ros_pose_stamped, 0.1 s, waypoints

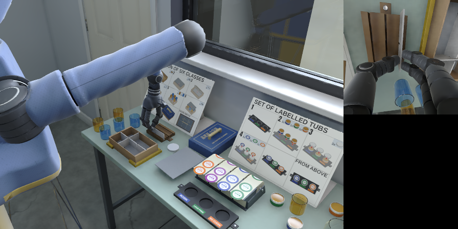R 665 63 53, -14 -2 -99, -98 -16 14, 0, tips 0 -12 177, 15 10 178, -15 10 178. Base. Camera 37 -1097 931, 46 71 -53, 84 -55 -1
pose: {position: {x: 0.6646, y: 0.0626, z: 0.0526}, orientation: {x: 0.761, y: -0.644, z: -0.047, w: 0.055}}
gripper: {position: 0.0000}
thumb: {thumb_x: 0.0000, thumb_y: -0.0123, thumb_z: 0.1767}
index: {index_x: 0.0152, index_y: 0.0101, index_z: 0.1778}
middle: {middle_x: -0.0152, middle_y: 0.0099, middle_z: 0.1783}
base: {forward: 0.0000, left: 0.0000, turn_left: 0.000}

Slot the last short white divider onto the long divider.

pose: {position: {x: 0.6646, y: 0.0626, z: 0.0524}, orientation: {x: 0.759, y: -0.647, z: -0.047, w: 0.058}}
gripper: {position: 0.0006}
thumb: {thumb_x: 0.0000, thumb_y: 0.0103, thumb_z: 0.1652}
index: {index_x: 0.0152, index_y: -0.0039, index_z: 0.1708}
middle: {middle_x: -0.0152, middle_y: -0.0065, middle_z: 0.1703}
base: {forward: -0.0002, left: 0.0003, turn_left: -0.001}
